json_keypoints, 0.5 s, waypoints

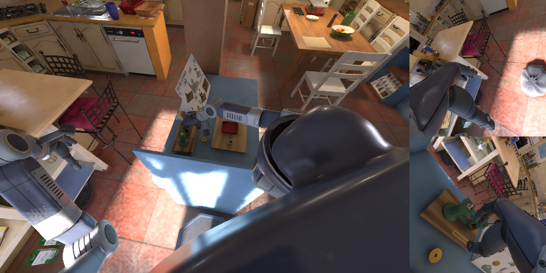R 540 -280 1012, 21 -19 -96, 64 77 -1, 44, tips 15 17 125, 24 76 126, 6 76 125, -10 41 64, -22 39 58. L 545 189 1209, 0 0 -100, -100 0 0, 96, tips 15 12 123, 21 -106 124, 4 -106 125, -13 -107 122, -28 -104 102. Base. Head -36 56. Camera 92 -43 1662, 46 -33 -83, -58 -81 0
{"right": {"points": [514.8, -257.4, 1127.3, 519.5, -304.6, 1012.4, 560.3, -255.2, 1011.7], "thumb": [14.6, 17.0, 124.7], "index": [23.9, 76.0, 125.7], "middle": [5.7, 76.0, 125.3], "ring": [-9.7, 40.9, 63.8], "little": [-21.6, 39.3, 58.1]}, "left": {"points": [545.3, 189.3, 1329.1, 487.0, 189.4, 1209.2, 603.0, 189.4, 1209.0], "thumb": [15.0, 12.0, 123.1], "index": [21.1, -105.7, 124.2], "middle": [4.0, -106.2, 125.3], "ring": [-12.6, -106.9, 121.5], "little": [-28.2, -104.4, 102.2]}, "base": [0.0, 0.0, 0.000], "head": [-0.620, 0.971]}

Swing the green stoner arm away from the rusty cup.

{"right": {"points": [526.7, -184.4, 1112.5, 550.3, -250.5, 1010.1, 593.5, -203.0, 1009.4], "thumb": [14.7, 16.6, 124.6], "index": [23.8, 76.4, 125.7], "middle": [5.7, 76.0, 125.2], "ring": [-9.7, 39.8, 65.8], "little": [-21.6, 39.3, 59.6]}, "left": {"points": [545.5, 190.0, 1328.9, 487.3, 189.9, 1209.0, 603.3, 189.9, 1208.8]}, "head": [-0.618, 0.970]}
